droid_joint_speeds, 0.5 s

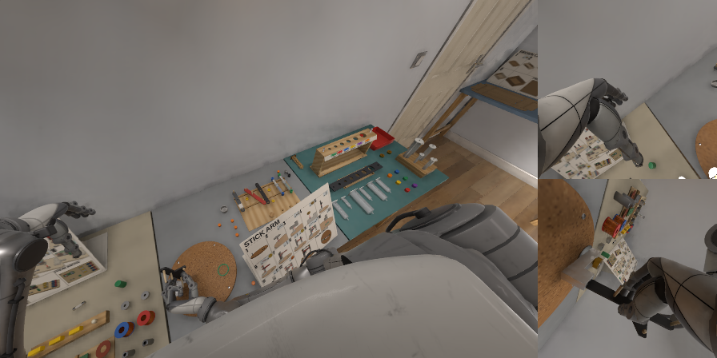R joints 12 5 -87 72 -96 -44 33, 354 216 141, 99 12 -10, -12 99 2, 14, tips 16 33 134, 26 63 135, 8 64 135, -12 46 60. L joints 8 38 -2 139 31 -102 31, 501 357 375, 0 0 -100, -100 0 0, 104, tips 9 10 133, 25 -112 135, 6 -113 135, -11 -113 131. Torso joints 940. Base. Head -24 52. Camera 121 -28 851, 56 -25 -79, -41 -91 0

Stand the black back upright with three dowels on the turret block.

[0.00, 0.00, 0.00, 0.00, 0.00, 0.00, 0.00, 1.00, 0.000, 0.000, 0.000, 0.000, 0.000, 0.000, 0.000, 0.000, 0.000, 0.000, 0.000, 0.000, 0.00, 0.00, 0.00, 0.00, 0.00, 0.00, 0.00, 0.00, 0.000, 0.000, 0.000, 0.000, 0.000, 0.000, 0.000, 0.000, 0.000, 0.000, 0.000, 0.000, 0.000, 0.000, 0.000, 0.000, 0.00, 0.00]
